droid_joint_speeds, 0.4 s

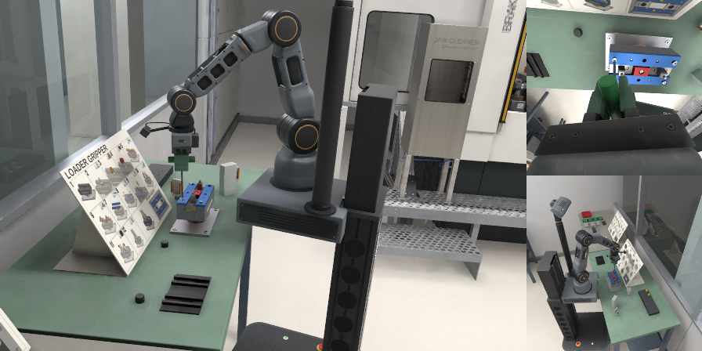R joints -39 10 123 0 48 10, 340 227 1070, 0 0 -100, 48 -87 0, 17. Torso joints 591. Base. Camera -263 1348 1516, 28 -89 -34, -94 -32 6

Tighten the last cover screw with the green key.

[-0.01, -0.01, 0.01, 0.01, -0.01, -2.18, 1.00, 0.000, 0.000, 0.000, 0.000]
